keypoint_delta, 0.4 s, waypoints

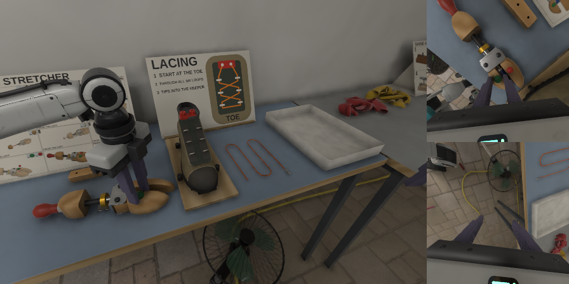R 376 283 202, 13 94 31, 4 -32 95, 84. L -183 373 309, 0 100 0, 30 0 95, 32. Base. Head 4 36. Camera 427, 0 58 81, 100 0 0

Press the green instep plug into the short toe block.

R500500500500499500500499500 L499487499508499527491500472 B500500500
